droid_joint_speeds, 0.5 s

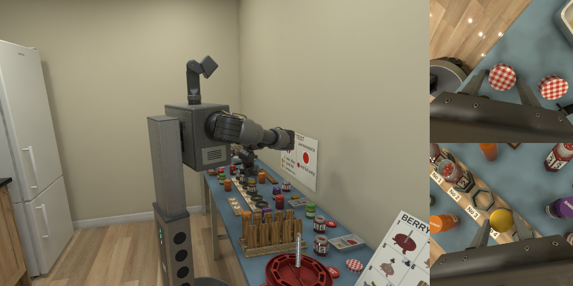R joints 74 -5 -104 96 -67 -40 -30, 443 94 99, 35 24 -91, 59 -81 1, 48. L joints 76 61 -124 63 -45 13 21, 440 634 17, 0 0 -100, 98 19 0, 68. Torso joints 815. Base. Camera -448 -1095 692, 46 86 -22, 87 -49 -5

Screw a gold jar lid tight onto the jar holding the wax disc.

[0.14, -0.38, -0.23, -0.25, -0.34, 0.16, 1.32, 0.67, 0.00, 0.00, 0.00, 0.01, 0.00, -0.01, 0.01, 0.38, 0.001, 0.000, 0.000, 0.000]
